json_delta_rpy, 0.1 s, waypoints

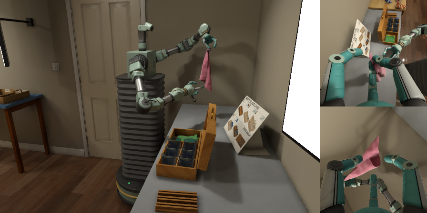R 491 -67 305, 58 81 6, -78 57 -25, 60, tips 0 -38 147, 33 19 147, -33 19 146. L 563 39 600, 20 -74 -64, -80 -50 33, 20, tips 0 5 144, 33 -19 147, -7 -8 145. Base. Camera 572 -1774 670, -21 93 -29, 98 22 -1

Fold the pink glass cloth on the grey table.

{"right": {"position": {"x": 0.4, "y": 10.8, "z": 5.2}, "rotation": {"roll": 4.8, "pitch": -10.7, "yaw": -1.7}, "thumb": {"thumb_x": 0.0, "thumb_y": 0.0, "thumb_z": -0.1}, "index": {"index_x": 0.1, "index_y": 0.0, "index_z": -0.1}, "middle": {"middle_x": 0.9, "middle_y": 0.3, "middle_z": 0.2}}, "left": {"position": {"x": 0.2, "y": -0.3, "z": -0.3}, "grip": 0.04, "thumb": {"thumb_x": 0.0, "thumb_y": -6.7, "thumb_z": -3.7}, "index": {"index_x": -0.5, "index_y": 0.7, "index_z": -0.1}, "middle": {"middle_x": 9.2, "middle_y": 9.5, "middle_z": -6.3}}, "base": {"forward": 0.0, "left": -0.1, "turn_left": 0.0}}
